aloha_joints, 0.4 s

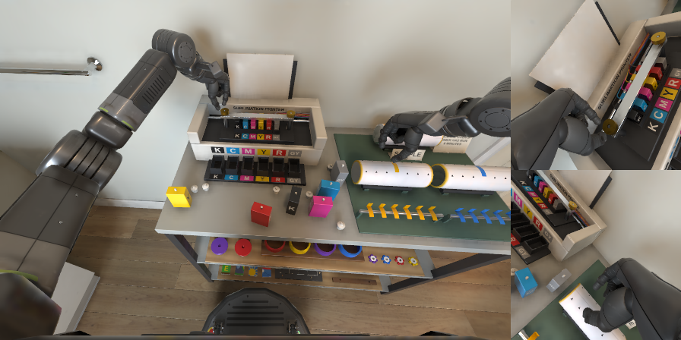R joints 95 81 -89 118 77 -61 27, 439 -337 192, 0 0 -100, 97 25 0, 20, tips 15 22 124, 15 71 126, 6 43 74, -10 40 66, -22 39 59. L joints 74 19 -50 62 59 -73 -3, 658 110 180, 1 1 -100, -83 56 -1, 5, tips 15 -32 125, 16 -61 126, 6 -44 74, -10 -40 66, -21 -39 60. Torso joints 318. Base. Head 0 50. Camera 81 -2 563, 62 0 -78, 0 -100 0
[1.297, 0.331, -0.865, 1.086, 1.021, -1.278, -0.048, 0.05, 0.015, -0.032, 0.125, 0.016, -0.061, 0.126, 0.006, -0.044, 0.074, -0.010, -0.040, 0.066, -0.021, -0.039, 0.060, 1.666, 1.411, -1.547, 2.065, 1.347, -1.060, 0.469, 0.21, 0.015, 0.022, 0.124, 0.015, 0.071, 0.126, 0.006, 0.043, 0.074, -0.010, 0.040, 0.066, -0.022, 0.039, 0.059, 0.318, 0.000, 0.000, 0.000, 0.001, 0.873]

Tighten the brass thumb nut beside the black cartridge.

[1.297, 0.332, -0.865, 1.089, 1.021, -1.279, -0.047, 0.09, 0.015, -0.028, 0.125, 0.015, -0.065, 0.126, 0.006, -0.044, 0.074, -0.010, -0.040, 0.066, -0.021, -0.039, 0.059, 1.667, 1.413, -1.547, 2.066, 1.347, -1.060, 0.469, 0.21, 0.015, 0.022, 0.124, 0.015, 0.071, 0.125, 0.006, 0.043, 0.074, -0.010, 0.040, 0.066, -0.021, 0.039, 0.058, 0.318, 0.000, 0.000, 0.000, 0.001, 0.872]
